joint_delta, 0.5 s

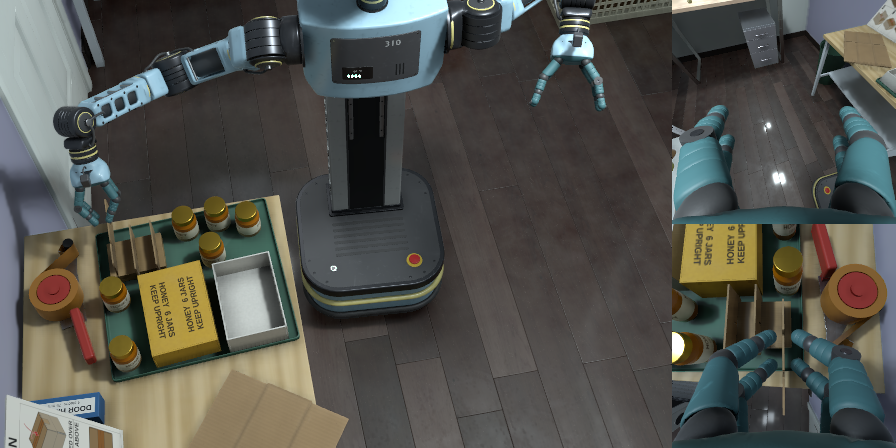R joints -30 49 65 91 -103 89 -133, 329 -640 906, 55 8 -83, 14 -99 0, 14, tips 19 -15 131, 19 15 131, -19 15 131, -19 -15 131. L joints 103 134 -60 144 -63 65 -91, 329 367 1146, 80 -18 -57, -25 -97 -4, 112, tips 19 66 131, 19 -66 131, -19 -66 131, -19 66 131. Torso joints 645. Base. Camera 1488 -185 2547, -55 3 -84, 10 99 -3

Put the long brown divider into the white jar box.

R503464448481485439464499t500500500 B500500500
